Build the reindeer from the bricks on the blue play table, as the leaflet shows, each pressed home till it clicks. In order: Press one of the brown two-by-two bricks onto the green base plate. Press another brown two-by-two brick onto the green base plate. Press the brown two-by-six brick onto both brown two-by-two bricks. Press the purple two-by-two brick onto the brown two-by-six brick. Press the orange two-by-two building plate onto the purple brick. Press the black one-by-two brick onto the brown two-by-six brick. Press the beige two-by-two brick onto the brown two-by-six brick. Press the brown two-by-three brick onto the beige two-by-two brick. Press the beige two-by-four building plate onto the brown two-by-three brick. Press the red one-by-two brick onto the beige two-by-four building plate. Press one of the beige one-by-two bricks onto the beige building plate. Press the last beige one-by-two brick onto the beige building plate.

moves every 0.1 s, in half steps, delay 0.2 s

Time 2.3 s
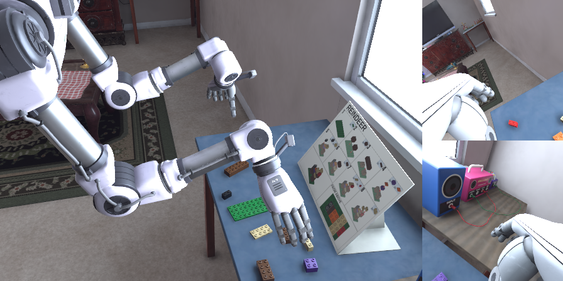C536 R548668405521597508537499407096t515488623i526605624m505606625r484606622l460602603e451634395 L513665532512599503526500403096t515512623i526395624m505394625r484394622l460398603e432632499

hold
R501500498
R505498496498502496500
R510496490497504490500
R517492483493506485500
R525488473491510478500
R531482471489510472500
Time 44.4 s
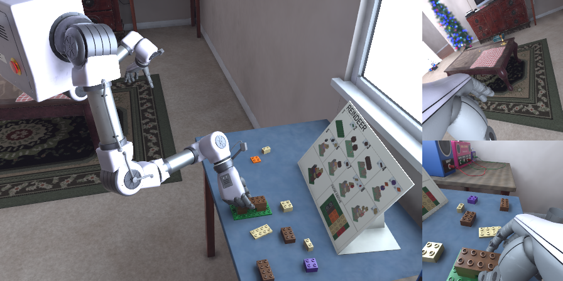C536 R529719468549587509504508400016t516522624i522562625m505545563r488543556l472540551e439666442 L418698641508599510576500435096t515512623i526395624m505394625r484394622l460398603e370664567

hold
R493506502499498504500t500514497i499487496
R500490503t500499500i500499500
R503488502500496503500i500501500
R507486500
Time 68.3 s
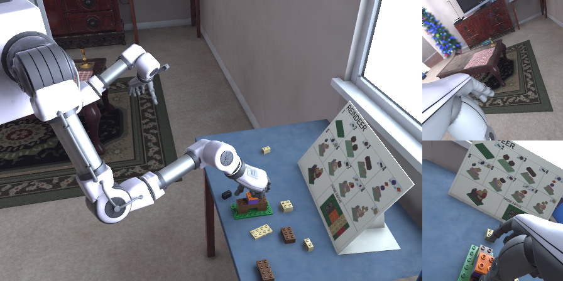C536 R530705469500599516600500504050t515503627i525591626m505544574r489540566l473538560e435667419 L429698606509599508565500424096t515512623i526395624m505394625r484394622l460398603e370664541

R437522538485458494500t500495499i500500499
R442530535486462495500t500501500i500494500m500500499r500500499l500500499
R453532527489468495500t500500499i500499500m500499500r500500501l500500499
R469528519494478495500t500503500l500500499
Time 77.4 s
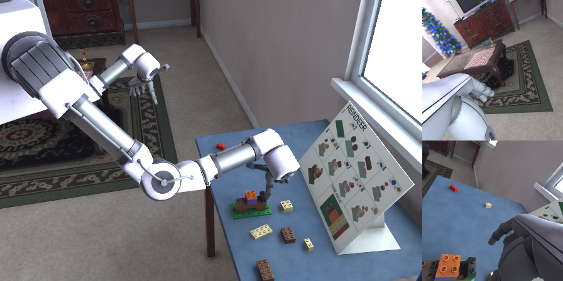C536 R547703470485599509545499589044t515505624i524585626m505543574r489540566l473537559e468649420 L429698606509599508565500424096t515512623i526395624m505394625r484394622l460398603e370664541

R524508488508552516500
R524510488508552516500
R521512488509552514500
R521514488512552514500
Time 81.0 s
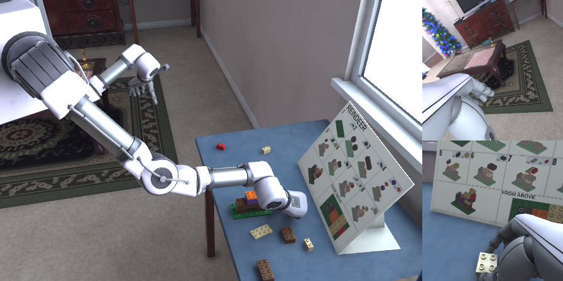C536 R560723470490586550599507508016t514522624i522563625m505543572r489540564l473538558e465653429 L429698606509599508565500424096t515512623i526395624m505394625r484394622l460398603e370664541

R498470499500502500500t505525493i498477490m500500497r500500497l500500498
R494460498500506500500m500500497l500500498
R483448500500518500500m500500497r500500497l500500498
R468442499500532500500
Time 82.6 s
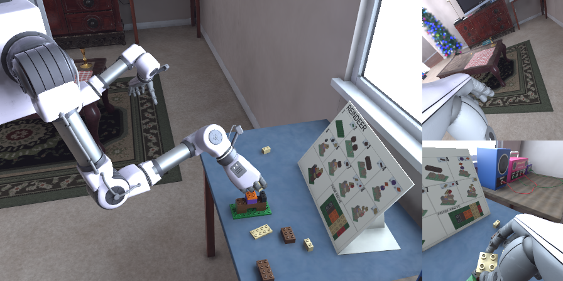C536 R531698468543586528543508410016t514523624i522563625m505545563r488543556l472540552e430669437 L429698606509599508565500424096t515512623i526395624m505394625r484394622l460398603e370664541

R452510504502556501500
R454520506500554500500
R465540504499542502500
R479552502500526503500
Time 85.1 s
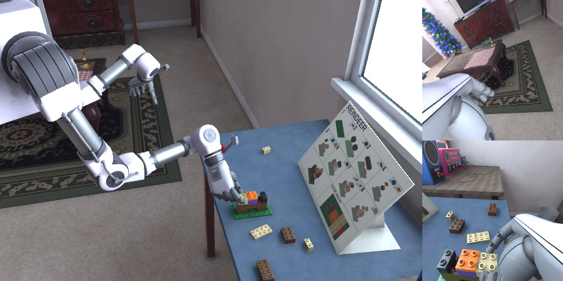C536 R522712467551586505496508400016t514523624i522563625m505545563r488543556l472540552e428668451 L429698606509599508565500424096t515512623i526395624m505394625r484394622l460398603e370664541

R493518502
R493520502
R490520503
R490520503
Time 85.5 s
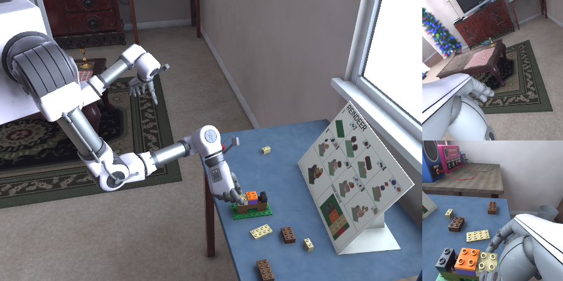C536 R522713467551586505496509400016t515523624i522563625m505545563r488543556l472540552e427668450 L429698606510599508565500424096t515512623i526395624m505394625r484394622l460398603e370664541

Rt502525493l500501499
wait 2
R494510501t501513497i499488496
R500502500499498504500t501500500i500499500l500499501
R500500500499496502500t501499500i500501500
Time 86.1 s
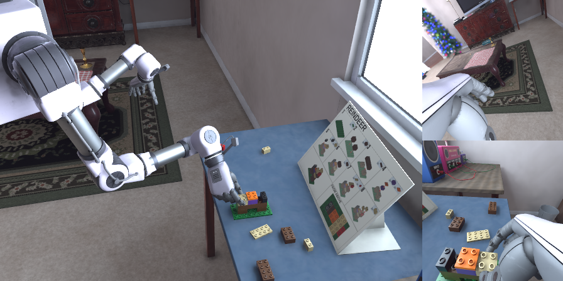C536 R522713467551586506496509400016t515523624i522563625m505545563r488543556l472540551e427668450 L430698606510599508565500424096t515512623i526395624m505394625r484394622l460398603e370664541

R500496500
R500488500500498500500t500499500i500501500
R502476501
R503466500t500496500i500505500m500500501
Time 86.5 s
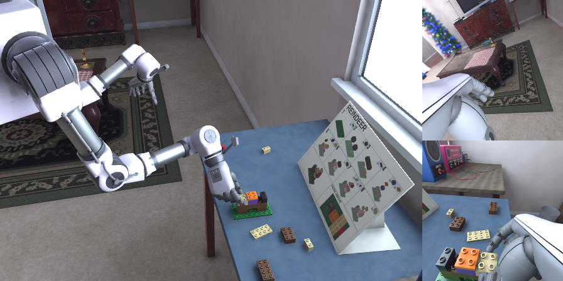C536 R521712467550586506498508400019t515521624i522565626m505545563r488543556l472539552e427669450 L429698606509599508565500424096t515512623i526395624m505394625r484394622l460398603e370665541

R504462495500496500500t500493500i501510500m500499505r500498504l500499504
R513464485500480500500t500491500i501513500m500500506r500499505l500498505
R526472475497466500500t500490500i501513500m500500506r500499505l500498505
R535484466498454499500t500490500i501511500m500500506r500499506l500499504
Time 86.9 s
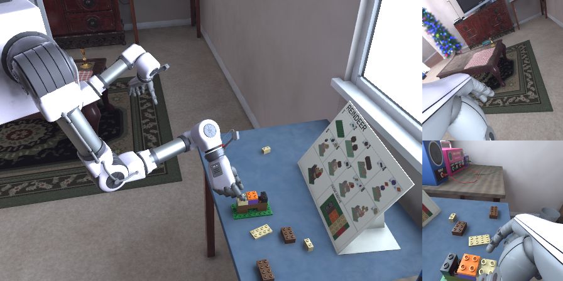C536 R522705466550586508502509400027t515516624i523572626m505544566r488542557l473539553e427669448 L429698606509599508565500424096t515512623i526395624m505394625r484394622l460398603e370664541

R538494461500448500500t500494500m500499505l500500503
R541502458500446500500t500498500r500499504
R542506459500444500500m500500502r500499502
R543508462500446500500
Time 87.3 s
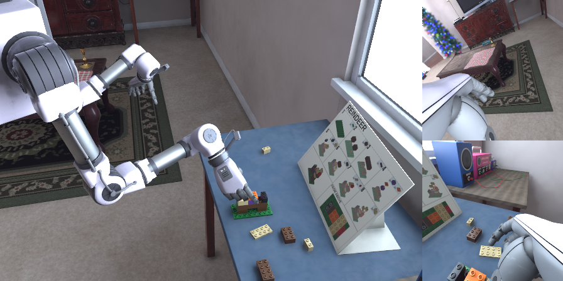C536 R530702460544587524536508407043t515506624i524585626m505543573r489541564l473538559e429670430 L429698606509599508565500424096t515512623i526395624m505394625r484394622l460398603e370664541

R543510462500446500500
R544512460500446497500
R541514461501446498500
R541518461500444500500
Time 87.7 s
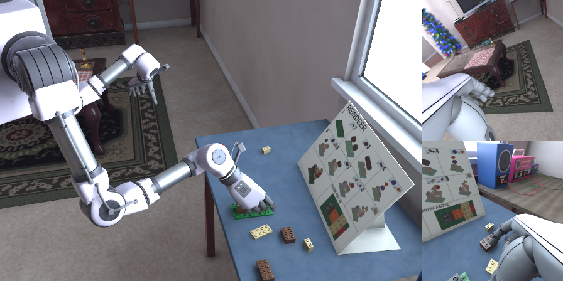C536 R538704452531587539570507429043t515507624i524585626m505544574r489540566l473538559e435664409 L429698606509599508565500424096t515512623i526395624m505394625r484394622l460398603e370664541

R544518460500446500500
R546520462500446500500
R546520462500446500500
R539520467501456498500
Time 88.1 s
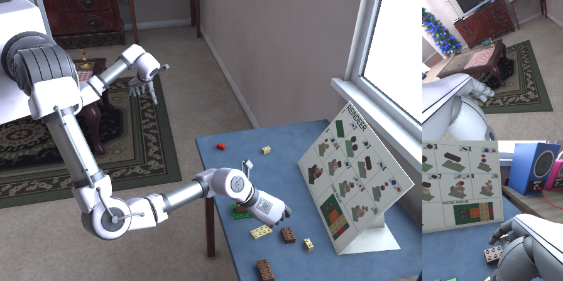C536 R547708444512587548593507463043t515507624i524585626m505544574r489540566l473538559e445655395 L429698606509599508565500424096t515512623i526395624m505394625r484394622l460398603e370664541

R532518474501464498500
R521518481500474500500
R514514488498482499500
hold
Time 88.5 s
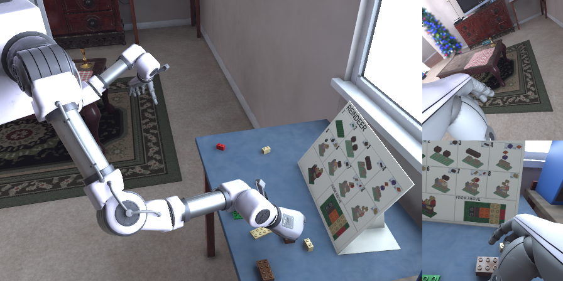C536 R554712438498586550600507493043t515507624i524585626m505544574r489540566l473538559e454649394 L429698606509599508565500424096t515512623i526395624m505394625r484394622l460398603e370664541

hold
hold
hold
R505506511i500498500
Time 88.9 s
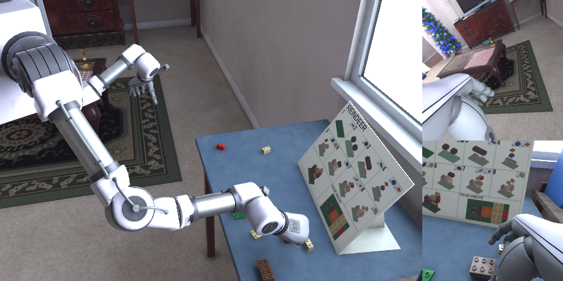C536 R555713437495587549600506499043t515507624i524585626m505544574r489540566l473538559e456649395 L429698606509599508565500424096t515512623i526395624m505394625r484394622l460398603e370664541

R507514520t500503500i500495500
R507524525500498500500
R506532519t500503500i500495500
R505534511t500503500i500495500
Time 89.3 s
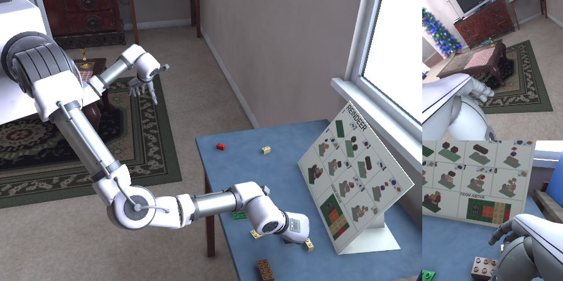C536 R556715440495587549600506499040t515508624i524582626m505544574r489540566l473538559e457651400 L429698606509599508565500424096t515512623i526395624m505394625r484394622l460398603e370664541

R502530504i500495500
R500522500t500503500i500495500
R500514500t500503500i500495500
R500508500t500504500i500495500
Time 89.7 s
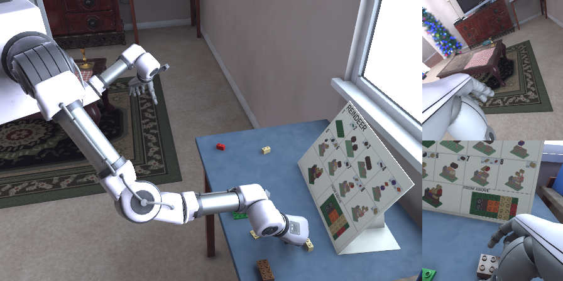C536 R557722442495587549600506500034t515511624i523576626m505544574r489540566l473538559e458652406 L429698606509599508565500424096t515512623i526395624m505394625r484394622l460398603e370664541

Rt500504500i500495500
Rt500504500i500495500
Rt500505500i500495500
Rt500505500i500495500
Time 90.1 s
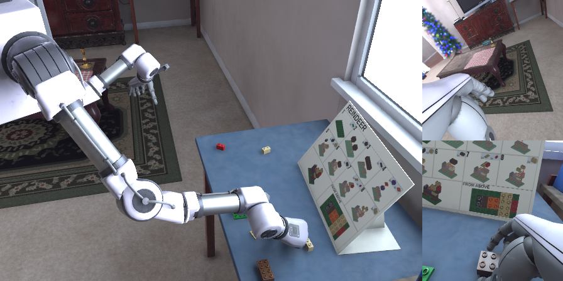C536 R557724442495587549600506500027t515515624i523570626m505544574r489540566l473538559e459652406 L429698606509599508565500424096t515512623i526395624m505394625r484394622l460398603e370664541

Rt500505500i500495500
Rt500505500i500495500
Rt500505500i500494500
Rt500505499i500494498
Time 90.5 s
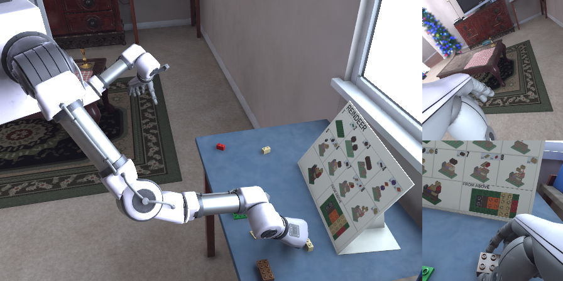C536 R557724442495587549600506500019t515520625i522565626m505544574r489540566l473538559e458652406 L429698606509599508565500424096t515512623i526395624m505394625r484394622l460398603e370664541

Rt501514497i499486495m500500497r500500498l500500498
R500494500t502523493i498478490r500500497
R500484500t502525493i498478491m500500497l500500497
R496472502500504500500t503526493i498476490m500500497r500500497
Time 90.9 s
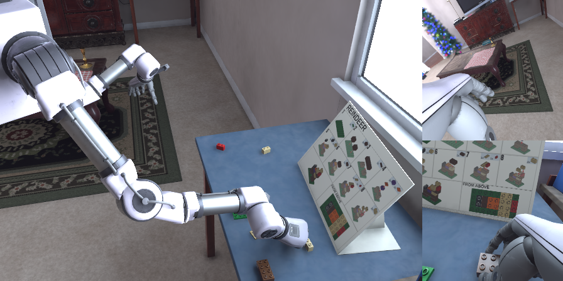C536 R557723442495587549600506500017t515522624i522563625m505544573r489540565l473538558e458652406 L429698606509599508565500424096t515512623i526395624m505394625r484394622l460398603e370664541

R489466505500512500500t505525493m500500497r500500497l500500498
R478466513500524500500m500500497l500500498
R467466521502536501500m500500497r500500497l500500498
R459466529502546501500
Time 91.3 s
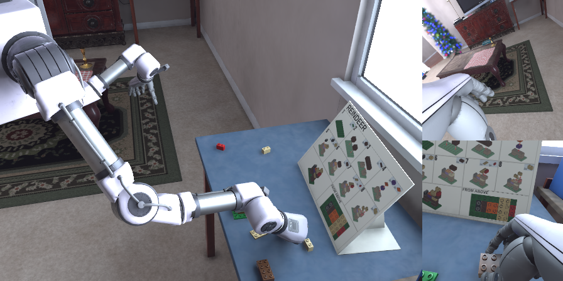C536 R555717442498587549600506493015t512523624i522562625m505544569r489540561l473538556e453654401 L429698606509599508565500424096t515512623i526395624m505394625r484394622l460398603e370664541

R454468533502552501500t506525493m500500497r500501497l500501498
R454468533500556500500
R452470534500558500500m500500497l500501498
R452474534500556500500m500501498r500501499
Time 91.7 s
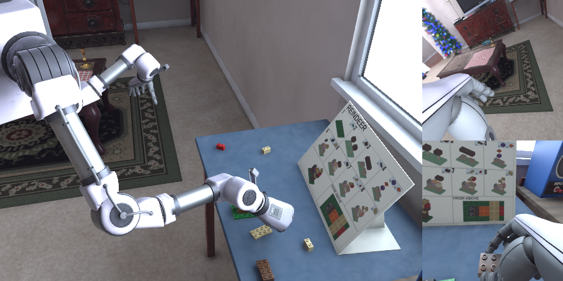C536 R547710448514587547591507460015t513523624i522562625m505544566r488541558l473538553e441660402 L429698606509599508565500424096t515512623i526395624m505394625r484394622l460398603e370664541

R452476534502556501500
R452478534502558501500t506525493m500501499r500501499l500501499
R454482536499556502500
R456486537499556502500
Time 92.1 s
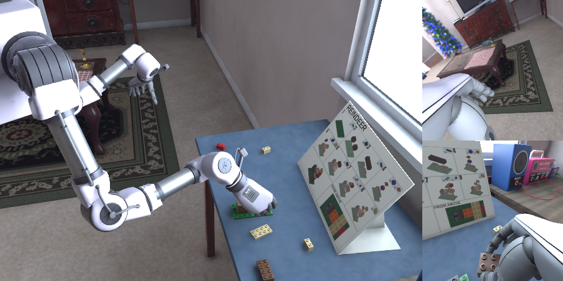C536 R537704455533587538566507426016t514523624i522562625m505545563r488542556l473539552e432668418 L429698606509599508565500424096t515512623i526395624m505394625r484394622l460398603e370664541

R454488538502556501500
R454492538502556501500
R454496536500556503500
R461506533500548503500
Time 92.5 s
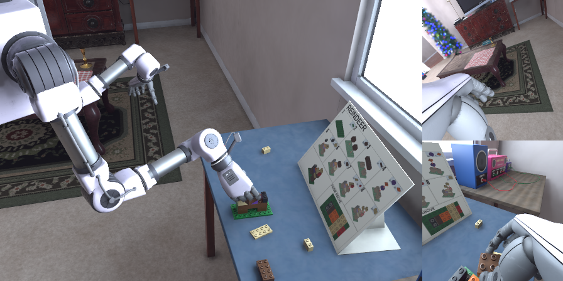C536 R528700461545586522531508405016t514523624i522562625m505545563r488542556l472540551e427670439 L429698606509599508565500424096t515512623i526395624m505394625r484394622l460398603e370664541

R470518528499538502500
R481526516499524502500
R491528508
R497518500
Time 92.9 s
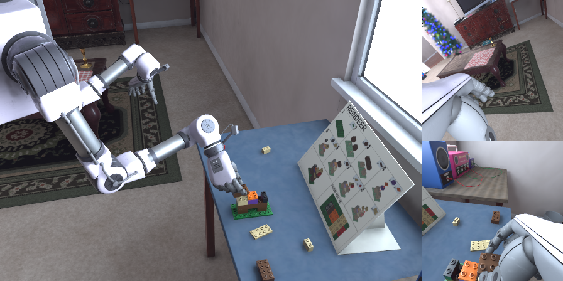C536 R521702467550587506499508400016t514523624i522562625m505545563r488542556l472540551e427668451 L429698606509599508565500424096t515512623i526395624m505394625r484394622l460398603e370664541

R498506499
hold
hold
R506502505488506499500
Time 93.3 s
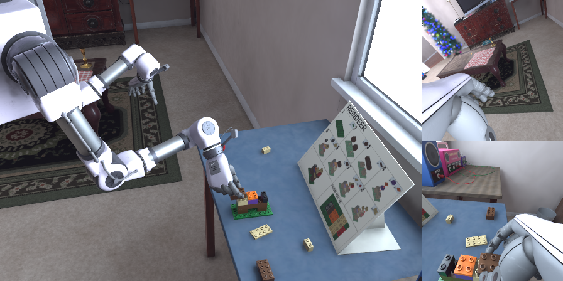C536 R520705467549587505497508400016t514523624i522562625m505545563r488542556l472540551e426668451 L429698606509599508565500424096t515512623i526395624m505394625r484394622l460398603e370664541

R511504508478508496500
R510504510481506496500
R504504505488502496500
R503502500
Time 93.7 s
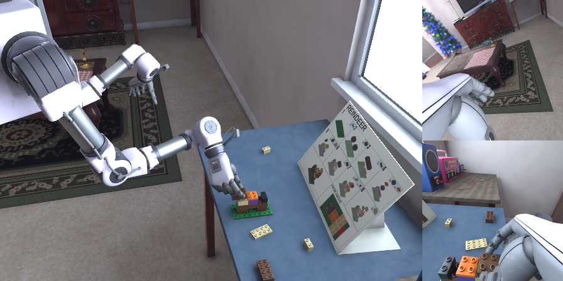C536 R522706468551586494493497400016t514523624i522562625m505545563r488542556l472540551e429667455 L429698606509599508565500424096t515512623i526395624m505394625r484394622l460398603e370664541

R504502501
R506500499
R504500498500500503500
R501502496
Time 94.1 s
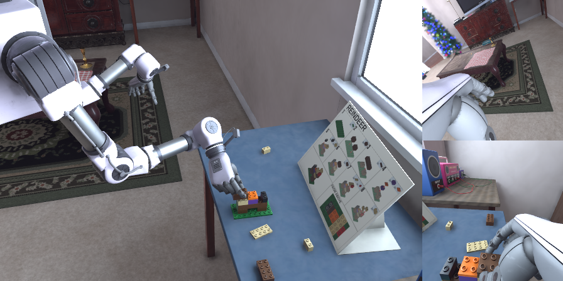C536 R522706468552585492493495400016t515523624i522562625m505545563r488542556l472540551e430666456 L429698606509599508565500424096t515512623i526395624m505394625r484394622l460398603e370664541

R499502494t506526492r500501500l500501500
R499502494507500500500
R499504494513500502500
R501504496515500503500
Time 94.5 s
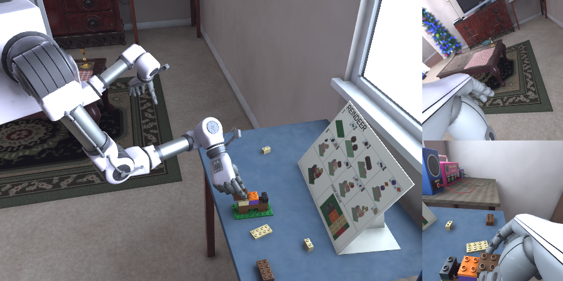C536 R523707467551586494493497400016t516523624i522563625m505545563r488543556l472540551e430667455 L429698606509599508565500424096t515512623i526395624m505394625r484394622l460398603e370664541

R501504496513500502500
R498508499509500502500
R496510499
R494514501
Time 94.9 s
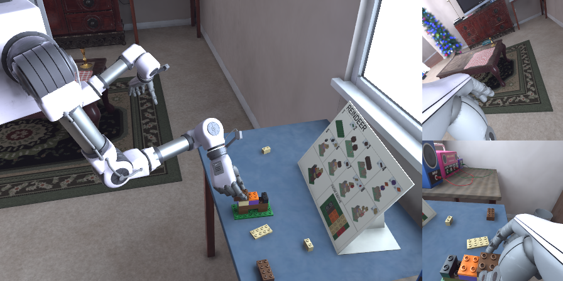C536 R523707467550587502493506400016t516523624i522563626m505545563r488543556l472541551e430667452 L429698606509599508565500424096t515512623i526395624m505394625r484394622l460398603e370664541

R493518502
R492520504t503525493
R492520504
R490520503
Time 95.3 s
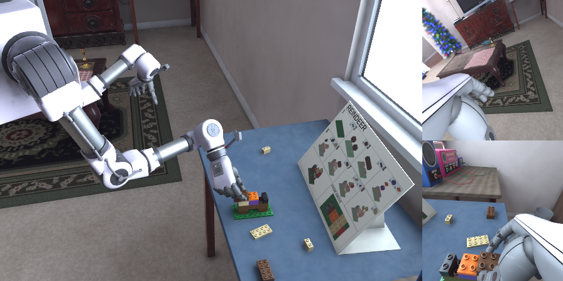C536 R522708467550586502493506400016t517523624i522563626m505545563r488543556l472541551e429668452 L430698606510599508565500424096t515512623i526395624m505394625r484394622l460398603e370664541

Rt501525493
R496510502
R499502502
R499502502
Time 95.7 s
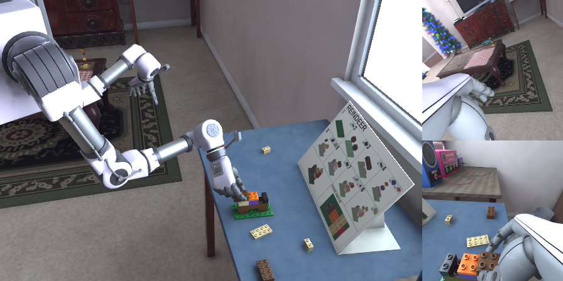C536 R523708467550586502493507400016t515523624i522563626m505545563r488543556l472541551e429668452 L430698606510599508565500424096t515512623i526395624m505394625r484394622l460398603e370664541

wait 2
Rt502521494i498480492
Rt502517497i499485495
Rt501502501i500505502m500499503r500499501l500499500
Rt501484502i503529502m500499506r500498504l500498502
Rt500469499i503533501m500499510r500499506l501497505
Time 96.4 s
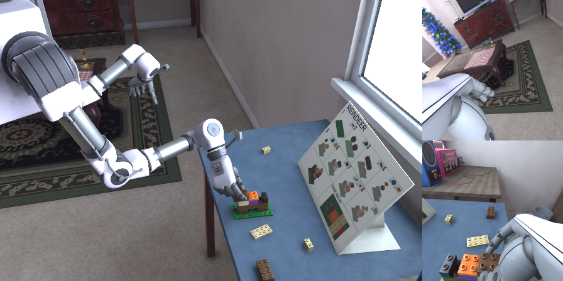C536 R523708467550587502493507400017t515523624i522563626m505545563r488543556l472541551e430667452 L429698606509599508565500424096t515512623i526395624m505394625r484394622l460398603e370664541

Rt500470499i503531498m500500509r500500507l501498506
Rt500480498i502519496m500500506r500499506l500498506
Rt500490498l500500504
Rr500499502
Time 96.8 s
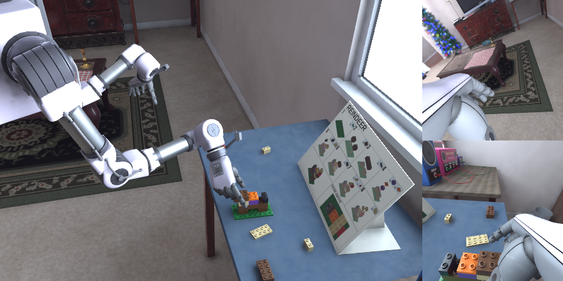C536 R522708467549587502493506400062t515494625i525598627m505544573r488542563l473537556e430667452 L429698606509599508565500424096t515512623i526395624m505394625r484394622l460398603e370664541

R500498500t500503500i500499500
R500486500t500508501i499495501
R500474500t500511501i499492500
R501466498t500511500i499492499
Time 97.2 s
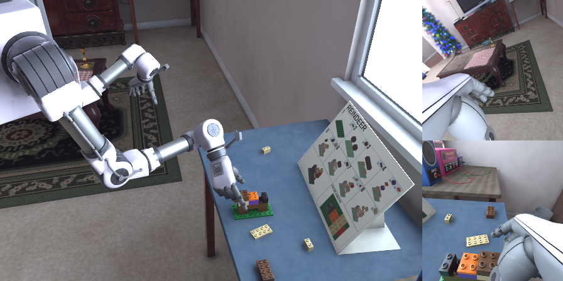C536 R522707467549587502493506400064t515493624i525599626m505544574r489540566l473538559e430667452 L429698606509599508565500424096t515512623i526395624m505394625r484394622l460398603e370664541

R504462495500498503500t500511495
R509452482498490509500t500511490i499495497
R516446465497480518500t500510486i499493493
R525454449494472525500t500510488i499491489
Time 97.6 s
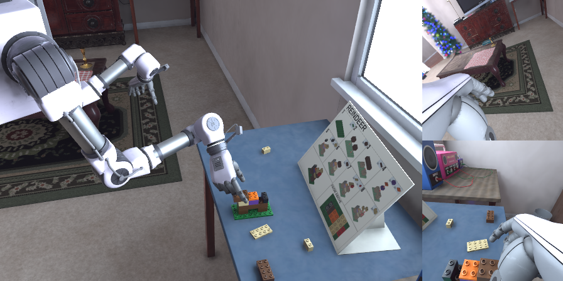C536 R523699465547588503496506400045t515508620i524590625m505544574r489540566l473538559e431667451 L429698606509599508565500424096t515512623i526395624m505394625r484394622l460398603e370664541

R528474441493466530500t500504493i499490486
R528506439490466530500t500504497i499491490
R527538440489466529500t500502499i500496495
R522572454489474525500t500501499i500500501
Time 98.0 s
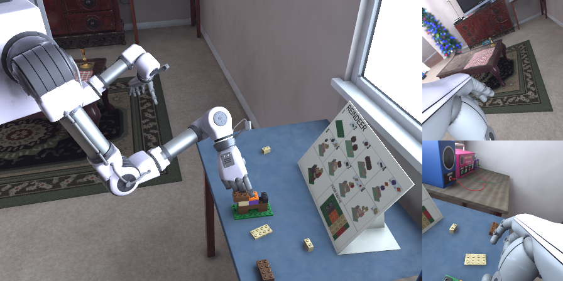C536 R527693455529595507515503401030t515516609i524578612m505544574r489540566l473538559e440667439 L429698606510599508565500424096t515512623i526395624m505394625r484394622l460398603e370664541

R514590471493482517500t500501500i500499500
R506590485496490509500
R502578491498496503500
R500556497
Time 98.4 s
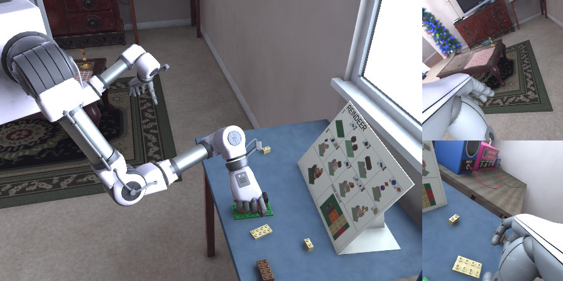C536 R531708446512599504532500405027t516518608i524576610m505544574r489540566l473538559e443666433 L429698606509599508565500424096t515512623i526395624m505394625r484394622l460398603e370664541

R500536500
R499516502
hold
hold
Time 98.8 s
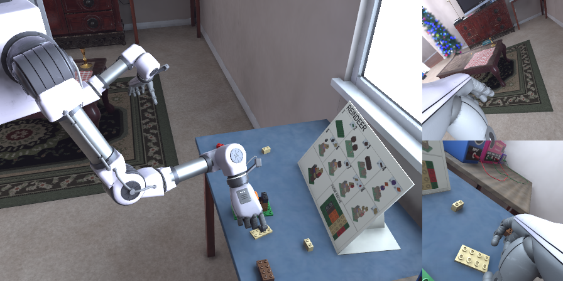C536 R531719446511599504533500406026t516518608i523575610m505544574r489540566l473538559e442666434 L429698606509599508565500424096t515512623i526395624m505394625r484394622l460398603e370664541

hold
R513506499500498500500
R523512499
R526522499
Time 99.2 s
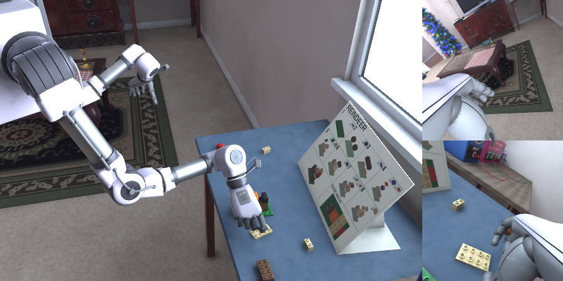C536 R532720446511599504533500406026t516518608i523575610m505544574r489540566l473538559e443666435 L429698606509599508565500424096t515512623i526395624m505394625r484394622l460398603e370664541

R523532499
R513536499
R504530501
R499522502
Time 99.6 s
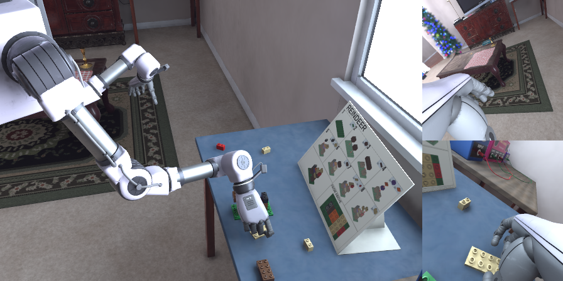C536 R536726445511599504534500406026t516518608i523575610m505544574r489540566l473538559e447664438 L429698606509599508565500424096t515512623i526395624m505394625r484394622l460398603e370664541

R499514502
R500508500
hold
hold
